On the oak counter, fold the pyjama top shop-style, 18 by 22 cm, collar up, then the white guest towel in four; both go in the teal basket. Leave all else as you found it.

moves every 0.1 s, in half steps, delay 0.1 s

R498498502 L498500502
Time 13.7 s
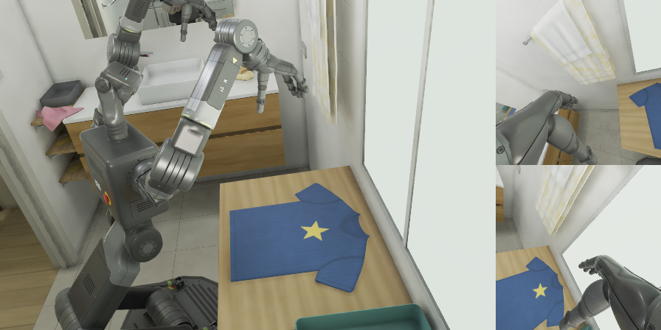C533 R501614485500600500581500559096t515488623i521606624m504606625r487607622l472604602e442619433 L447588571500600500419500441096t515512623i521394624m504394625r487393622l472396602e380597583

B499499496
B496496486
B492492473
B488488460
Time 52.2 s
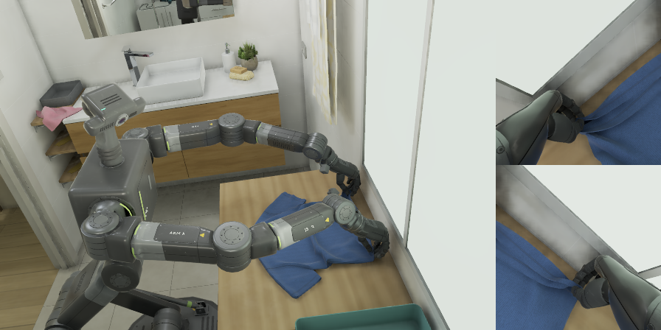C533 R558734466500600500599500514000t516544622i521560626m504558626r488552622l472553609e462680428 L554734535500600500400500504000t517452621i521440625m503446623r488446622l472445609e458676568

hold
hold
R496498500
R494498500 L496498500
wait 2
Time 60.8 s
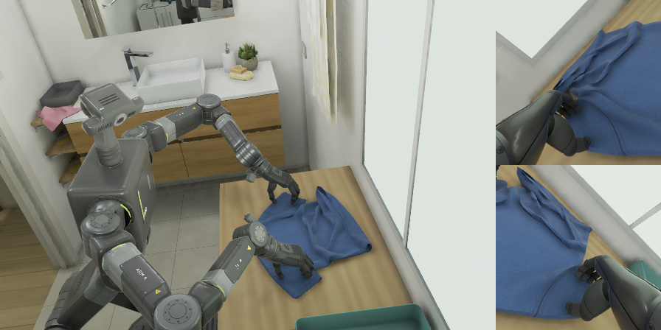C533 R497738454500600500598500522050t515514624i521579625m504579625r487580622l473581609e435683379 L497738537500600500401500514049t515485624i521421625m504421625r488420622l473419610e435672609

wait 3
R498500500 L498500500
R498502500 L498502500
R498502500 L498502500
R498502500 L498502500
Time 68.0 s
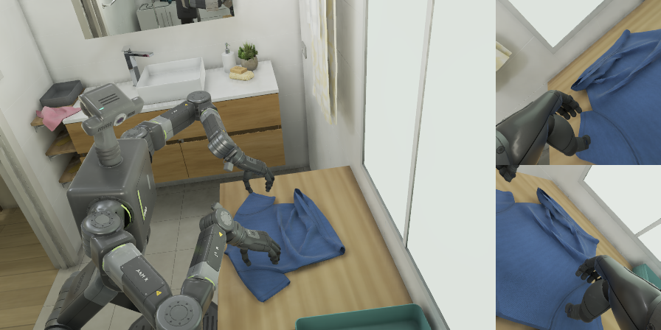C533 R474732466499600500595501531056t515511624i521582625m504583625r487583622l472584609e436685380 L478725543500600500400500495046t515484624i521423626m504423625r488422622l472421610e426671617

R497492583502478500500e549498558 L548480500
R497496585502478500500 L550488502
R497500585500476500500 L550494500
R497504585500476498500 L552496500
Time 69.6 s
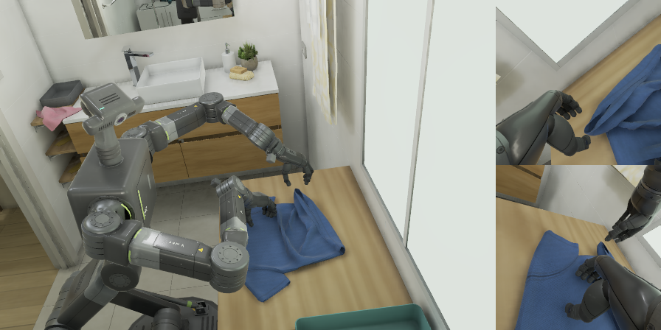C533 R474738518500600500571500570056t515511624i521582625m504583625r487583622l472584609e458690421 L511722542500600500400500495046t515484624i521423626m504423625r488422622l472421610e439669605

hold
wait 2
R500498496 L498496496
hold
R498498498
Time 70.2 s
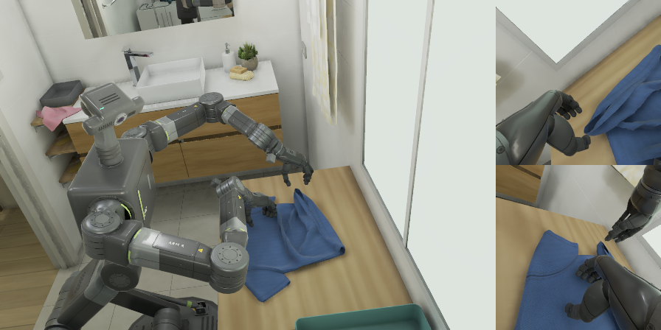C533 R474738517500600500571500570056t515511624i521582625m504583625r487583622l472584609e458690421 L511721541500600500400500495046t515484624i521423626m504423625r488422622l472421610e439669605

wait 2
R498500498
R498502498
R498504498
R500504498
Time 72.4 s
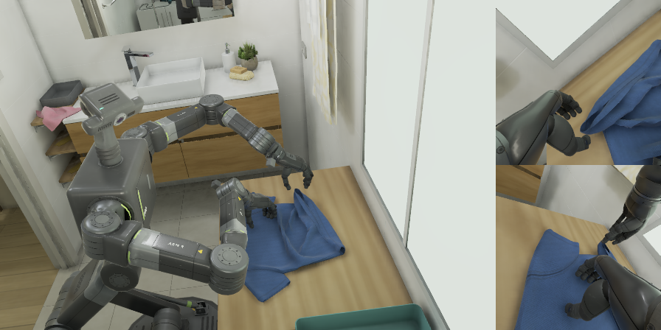C533 R474739518500600500571500570056t515511625i521582626m504582625r487583622l472584609e458691420 L511727541500600500400500496046t515484624i521423626m504423625r488422622l472421610e439671605

R498502496 L498528500
Rm500501500 L498522500502500500500e502504498
R498504498i500500501 L496510498
Ri500499500
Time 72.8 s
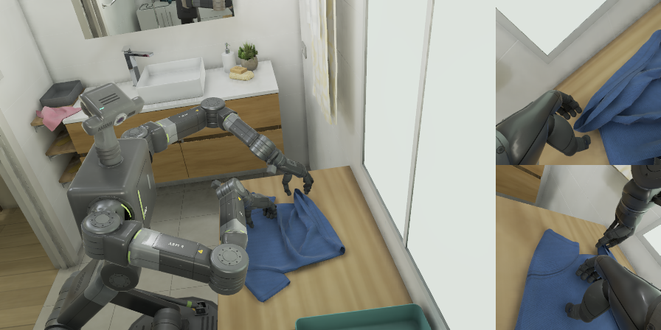C533 R474739517500600500571500570056t515512624i521583625m504582625r487583622l472584609e458691420 L511733542500600500400500496046t515484624i521423626m504423625r488422622l472421610e439674604

Ri500499500
Ri500499500 L500498500
hold
Rt501500501 Lt500495500i500505500m500505500r500505500l500503500
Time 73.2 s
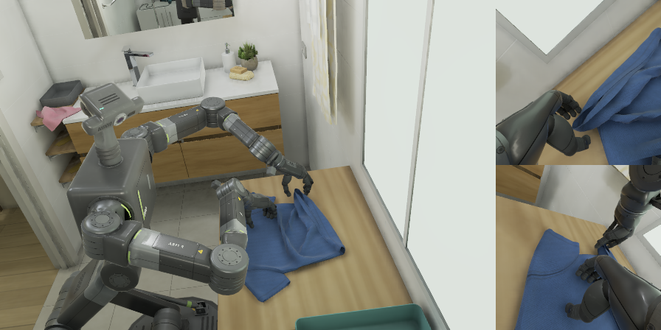C533 R474739518500600500571500570056t515511624i521583625m504582625r487583622l472584609e458691420 L511733542500600500400500496046t515484624i521423626m504423625r488422622l472421610e440674604

R498502496
Ri500499500m500501501 Lt500495500i500506500m500505500r500505500l500503500
Lt499500500i500501500m500501500r500504500l500504500
R498504498 Lt500494499i500504499m500502499r500507500l500508500
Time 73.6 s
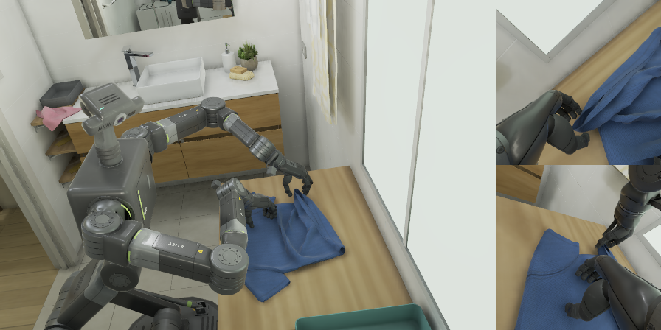C533 R474739517500600500571500570056t515512625i521582625m504582625r487583622l472584609e458691420 L511733542500600500400500496036t515479624i521428626m504428625r488427622l472423610e440674604

Lt500499500i500501500m500501500r500501500l500500499
Lt500498500i500503500r500502500l500503500
Lt501492499i500505499m500503500r500504500l500504500
Rt500500499 Lt500497500i500504500m500504500
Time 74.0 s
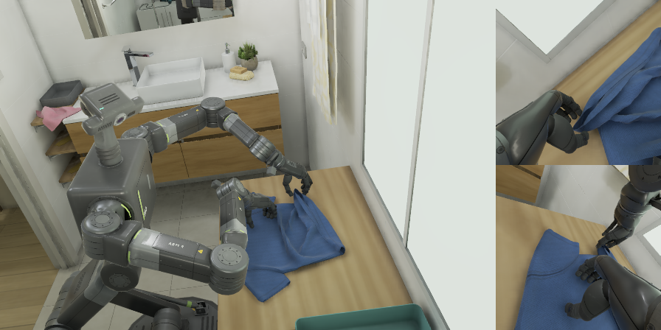C533 R474739518500600500571500570055t515512625i521582625m504582625r487583622l472584609e458691421 L511733542500600500400500496032t515477624i521431625m504429625r488431622l472427609e440674604

Lt500497500i500503500m500505500r500503500
Rm500502500 Lt499499501m500504500
Lt500491498i500504499m500502499r500503500l500504500
Lt502479494i500511497m500505498r500504500l500505500
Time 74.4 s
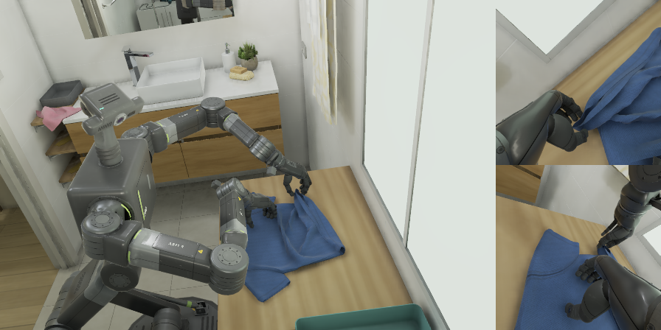C533 R474739518500600500571500570056t515511624i521582625m504582625r487583622l472584609e458691420 L511733542500600500400500496022t515472624i521435625m504434625r488435622l472433609e440674604

Lt502477492i500513496m500506498r500504500
Lt502479491i499512496m500507498r500503500l501503500
Rt500500501 Lt502484492i499511496m500506498r500503500l500503500
Lt502484493i499512496r500503500l500503500
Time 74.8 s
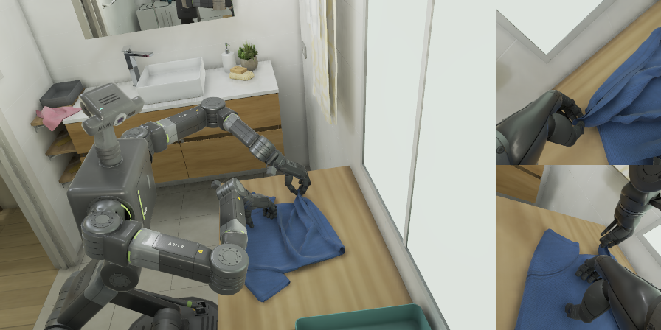C533 R474739518500600500571500570056t515511624i521582625m504582625r487583622l472584609e458691420 L511733542500600500400500496000t516456620i521442623m504441623r488440622l472438609e440674604

Li500513495m500504499
Lt503483492i499515495m501504499r500503500l500503500
Rm499501501 Lm501505499
Lt502482491i499516494r500502500
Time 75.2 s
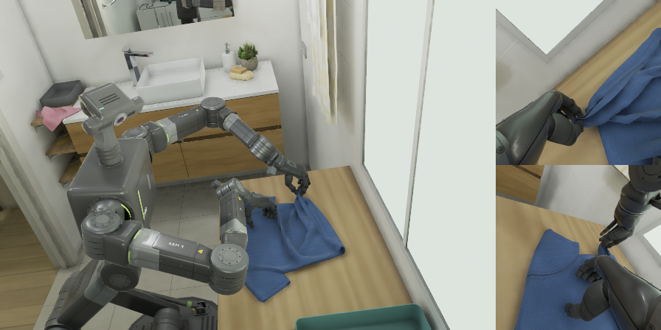C533 R474739518500600500571500570056t515511625i521582625m504582625r487583622l472584609e458691421 L511733542500600500400500496000t516455620i521441624m504443623r488443622l472441609e440674604

Li500517494m500505499r500502500l500502500
Lt503481491
Rm500502501 Lm500505498r500502500
Lt503480490i499518493m500505498l501502500
Lt503479490m500506498r500502500
Rt500500499i500501500
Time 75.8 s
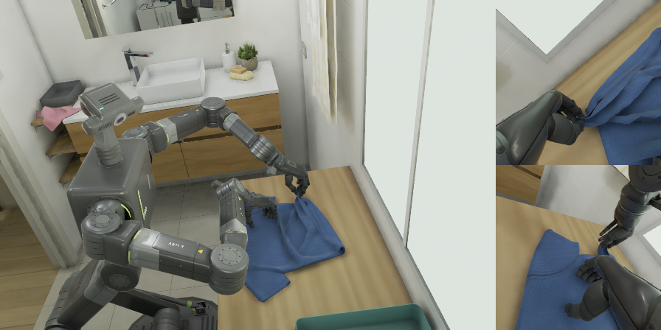C533 R474739518500600500571500570056t515511625i521582625m504582626r487583622l472584609e458691421 L511733542500600500400500496000t517455621i522442625m504445623r488447622l472445610e440674604

Li497519492l500501500
Rm501502500 Lt502479489m501505498r500501500l500502500
Li497520492r500501500
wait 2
Rt500500501 L508492497m500505498r500501500
Rm500501501 L516484497t502478489
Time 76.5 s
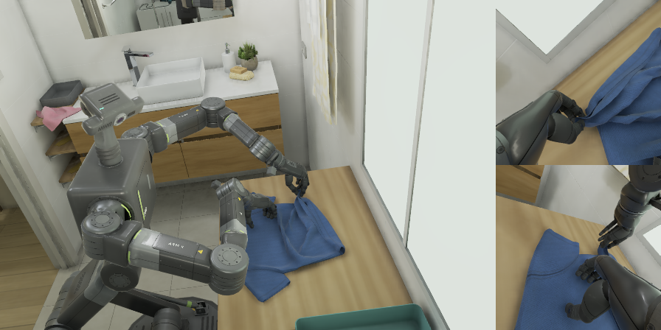C533 R474739518500600500571499570056t515511624i521583625m504583625r487583622l472584609e458691420 L511733542500600500400500496000t517454621i523442626m504447624r488449622l473448609e440674604

L524480496
L526482498i496520492
L530484496m501506497l500501500
Ri500500501 L532484495500500498500i498522491r500501500
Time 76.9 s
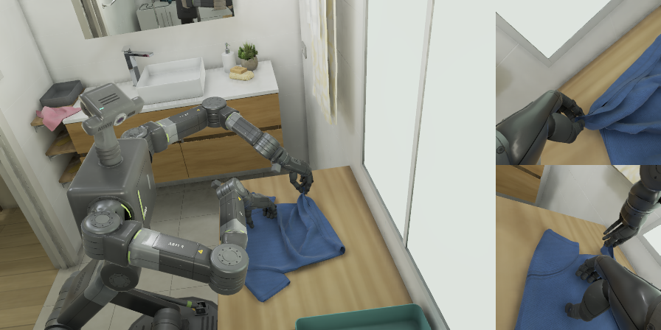C533 R474739518500600500571500570056t515511625i521583625m504583625r487583622l472584609e458691420 L515731541500600500400500496000t517454621i522441626m504447624r488450622l473448609e442673602

L536486495t504478488
Rt500499500i500499500 L538488495m500506497
L540492495i492517492
L540494495t502478488i491515493m500507497
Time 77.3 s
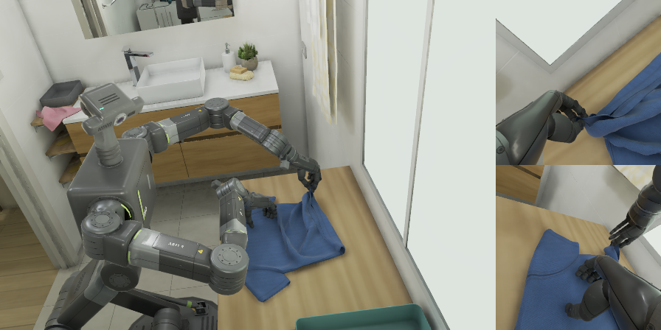C533 R474739518500600500571500570056t515511625i521582626m504582626r487583622l472584609e458691421 L523728540500600500400500496000t517453621i529447625m505447624r488451622l473449609e445672598

Rm499501500 L540498495e518496472
L540502495i493517493
L540506493l500501500
Rt500500499 L540510495r500501500
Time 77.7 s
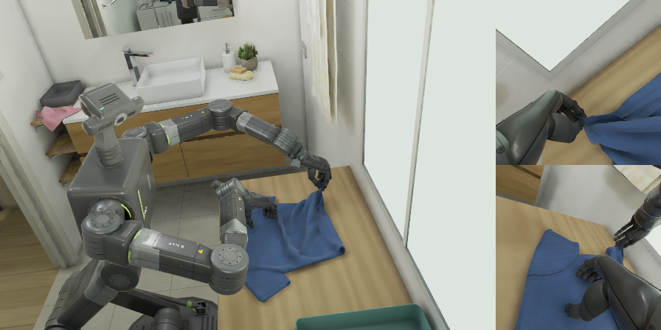C533 R474739518500600500571500570056t515511625i521582626m504582625r487583622l472584609e458691421 L532728539500600500400500496000t515453621i526445626m504447624r488451622l473449609e448672592

L538514495t503477488
L536518493
Ri500500499 L532518493i493517492
L530518494500498498500i493518492m501508497
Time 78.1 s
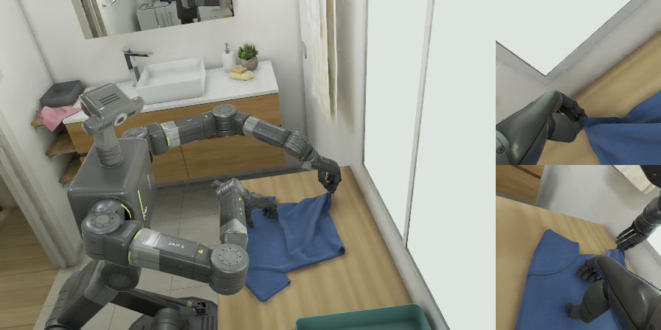C533 R474739518500600500571500570056t515511624i521582626m504582625r487583622l472584609e458691421 L540731538500600500400500496000t516453621i527446626m504447624r488452622l472450609e452675585

Rt500500501m500501501 L526518496
Rm501501501 L522516496
L512506497i496520491r500501500l500501500
hold
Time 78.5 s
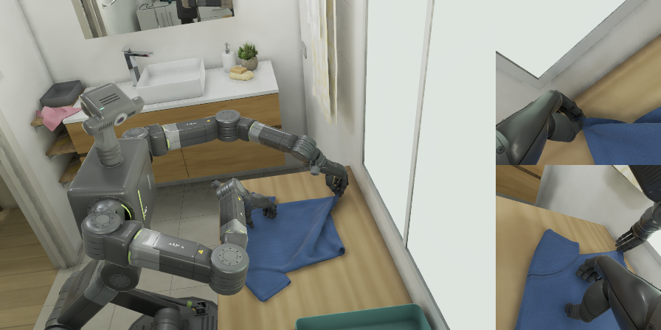C533 R474739518500600500571499570056t515511624i521582625m504583625r487583622l472584609e458691420 L546736537500600500400500495000t514453621i523445626m504447625r488452622l472450609e454677579

Ri500500501 L498498498
Li493518492m500509495
hold
hold
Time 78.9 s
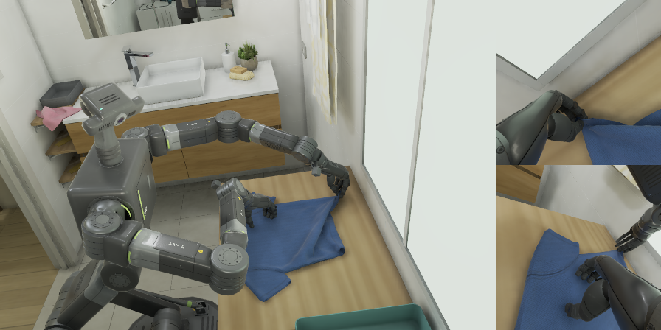C533 R474739517500600500571500570056t515511625i521582625m504583625r487583622l472584609e458691420 L546736537501600500400501495000t515453621i526446626m504446625r488453622l472450609e455678578

Li496519491
L500498500t506477488
L502498500
L504500498i493517493
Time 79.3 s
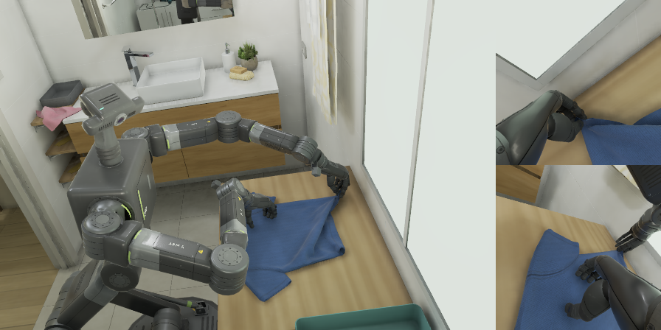C533 R474739517500600500571500570056t515511625i521582626m504583625r487583622l472584609e458691420 L546736537501600500400501495000t515452621i527447626m503446625r488453622l472450609e455678578

Rm499500500 L508502497500500502500i492516493
L510502499
L508500499i495518491
L506500498
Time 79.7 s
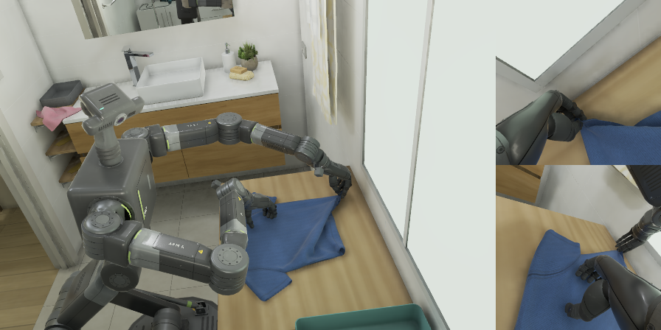C533 R474739518500600500571500570056t515511625i521582626m504583625r487583622l472584609e458691421 L548737537500600500400500495000t513452621i523446626m503446625r488453622l472450609e455678576

Rt499499499
Ri500500499
hold
Rm501500500
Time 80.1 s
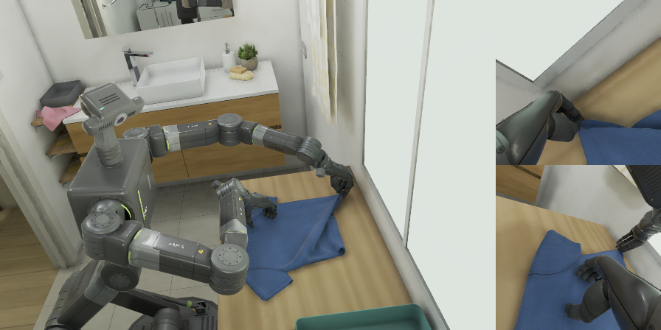C533 R474739518500600500571500570057t515511624i521582625m504582625r487583622l472584609e458691421 L549737537500600500400500495000t509451621i518445626m502443627r488453622l472450609e456679574

hold
Rt500500501
Ri500500501m500500501
R498492498t500499501i500502501m500502501r500502500l500502500
R500480496
R502468494t500498500
R505462492500502500500t500499500 L498496500500502500500
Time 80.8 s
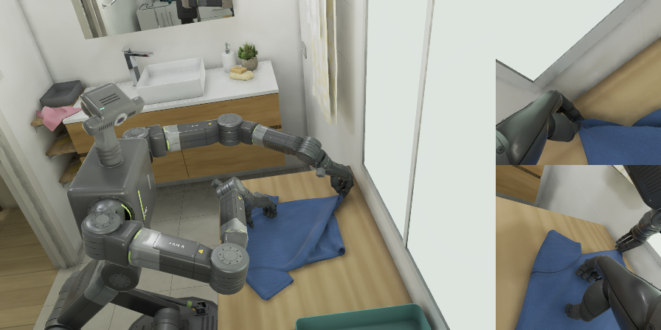C533 R474738517500600500571500570059t515510625i521584626m504584626r487584622l472586609e458690420 L549737537500600500400500495000t509451621i518445626m502443627r488453622l472450609e456679574

R511464487500506500500t500502500i500499500m500499500r500496500l500496500
R518468480500508500500t501507500i500497500m500497500r500498500
R531474467500512500500t500504500i500496500m500496500r500497500
R546476454500516500500t500505499m500497499
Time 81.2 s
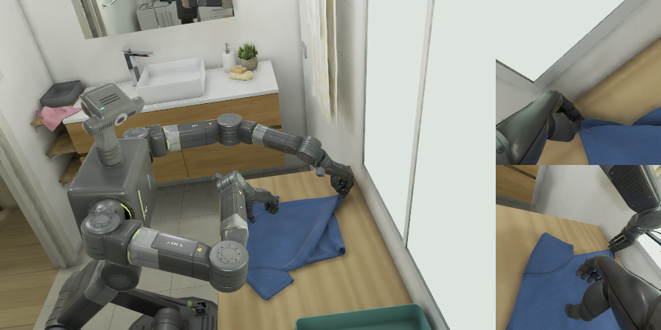C533 R477731515500600500573500568056t515512625i521583626m504583626r487582622l472583610e458687418 L549737537500600500400500496000t509451621i518445626m502443627r488453622l472450609e456679575

R561476441500520498500t501513498i500492499m500495499r500495500l500496500
R573478430502524498500t500503500i500496500e488482455 L498498498
R582482425502526498500t500502500i500495500m500495500r500495500l500496500e486482455
R584488427502526498500i500497500m500496500r500496500l500496500
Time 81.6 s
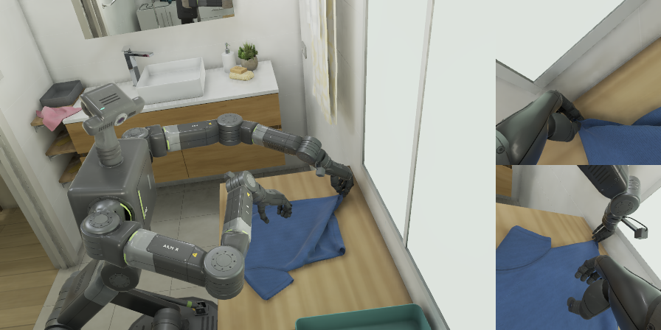C533 R489726503501600500582499557040t516522624i521576625m504578625r487578622l472579609e457683410 L549737537500600500400500496000t509451621i518445626m502443627r488453622l472450609e456679575

R581490433502526496500t500507499i500496499m500499500r500495500l500495500
R574496444500524496500t499500500i500498500m500499500r500498500l500499500
R570500452500522496500t500503500i500496500m500496500r500495500l500496500
R567504458500520496500t500502501r500495500l500496500
